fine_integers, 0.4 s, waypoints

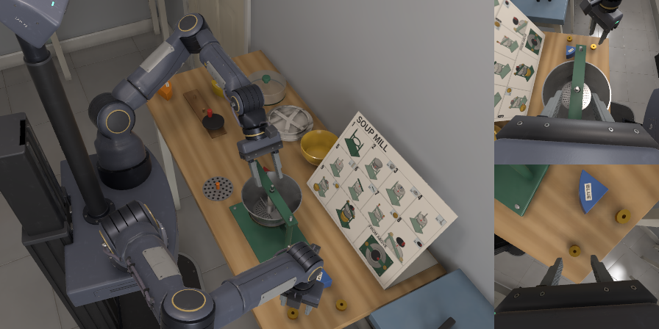R 419 -398 72, 1 0 -100, 78 -62 0, 54. L 440 -93 220, 11 -55 -83, -98 -18 -1, 54. Base. Camera 152 -863 1225, 19 63 -76, 96 -28 0
41928,-39775,7234,28275,13679,107,5353,44033,-9267,21997,20622,-17255,6437,5450,0,0,0

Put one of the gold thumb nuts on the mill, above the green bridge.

41911,-39743,6408,28252,13667,129,5353,42754,-1160,25437,23383,-14262,7318,5450,2,-7,0
